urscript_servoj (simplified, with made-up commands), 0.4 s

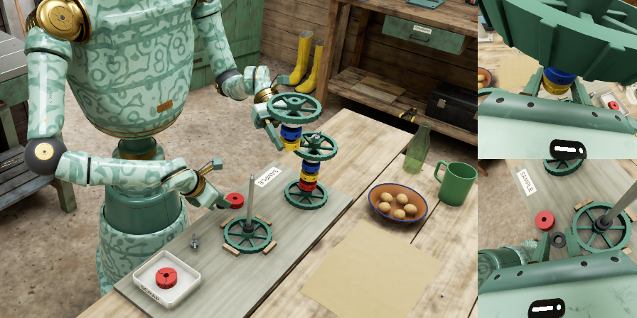R joints 38 36 -66 94 84 -48 -24, 430 -57 82, 17 68 -72, 97 -26 -1, 29. L joints 22 6 -28 111 23 -66 28, 558 44 283, 84 -38 -38, -42 -91 -1, 51. Torso joints 414. Base. Camera 1066 -804 939, -50 64 -59, 76 64 5
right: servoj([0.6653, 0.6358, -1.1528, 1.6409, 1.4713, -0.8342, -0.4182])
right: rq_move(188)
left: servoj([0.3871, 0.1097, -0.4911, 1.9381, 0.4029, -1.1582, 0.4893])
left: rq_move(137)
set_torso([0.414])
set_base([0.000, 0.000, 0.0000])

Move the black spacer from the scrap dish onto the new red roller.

right: servoj([0.6881, 0.4906, -1.2007, 1.5935, 1.3977, -0.8706, -0.3649])
right: rq_move(211)
left: servoj([0.3855, 0.1098, -0.4911, 1.9429, 0.4017, -1.1573, 0.4897])
left: rq_move(160)
set_base([0.000, 0.000, -0.0001])
